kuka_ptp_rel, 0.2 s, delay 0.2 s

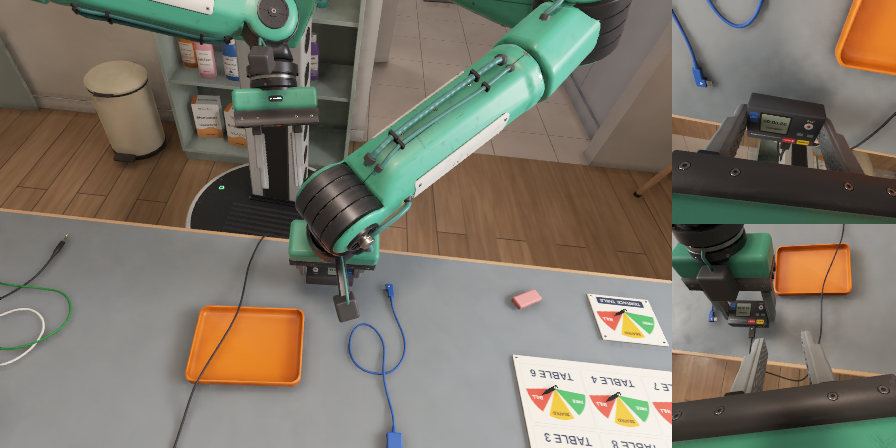R joints 99 -2 -102 106 -125 78 -83, 509 182 154, 60 21 -77, 33 -94 0, 36. L joints 98 43 -116 91 110 -81 50, 572 269 49, -29 -4 -95, 13 -99 0, 70. Torso joints 582. Camera 929 300 569, -65 -5 -76, -16 98 7

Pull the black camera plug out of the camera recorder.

R: PTP_REL {A1 -0.60, A2 -1.47, A3 -0.31, A4 -3.17, A5 0.00, A6 -1.09, A7 -1.25}
L: PTP_REL {A1 0.93, A2 -0.55, A3 1.28, A4 -1.20, A5 1.66, A6 -1.01, A7 3.50}
L: GRIP(59.5)
